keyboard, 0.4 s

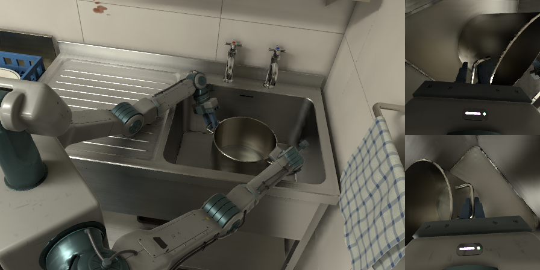R 376 1030 933, 6 78 62, 76 36 -54, 9. L 121 1033 1129, 41 83 -37, 70 -55 -47, 22. Camera 1197, 5 69 72, 100 -7 0

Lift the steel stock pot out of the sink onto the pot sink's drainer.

R> s1 x9 L> x22
